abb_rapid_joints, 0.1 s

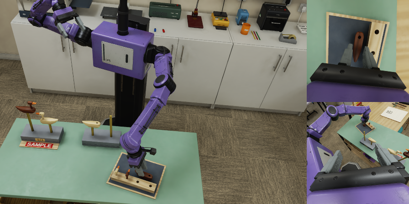R joints 149 78 92 124 116 88 -25, 311 -153 1283, 34 73 -59, 90 -44 -2, 94. L joints 99 26 49 49 76 89 83, 656 369 835, 0 34 -94, 100 -2 0, 32. Torso joints 696. Base. Camera 1422 572 2015, -72 -18 -67, -32 94 9
T_ROB_R: MoveAbsJ [148.6,78.4,91.7,124.3,115.9,87.6,-24.6], vmax, fine, tool0;
T_ROB_R: g_MoveTo 94.0;
T_ROB_L: MoveAbsJ [99.1,25.6,49.0,48.6,76.0,89.3,82.6], vmax, fine, tool0;
T_ROB_L: g_MoveTo 31.5;
Set_torso [695.6];
Set_base [0.0,0.0,0.0];

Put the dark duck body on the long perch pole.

T_ROB_L: MoveAbsJ [96.7,25.8,49.3,47.7,75.8,86.8,83.8], vmax, fine, tool0;
Set_base [0.1,0.0,0.0];
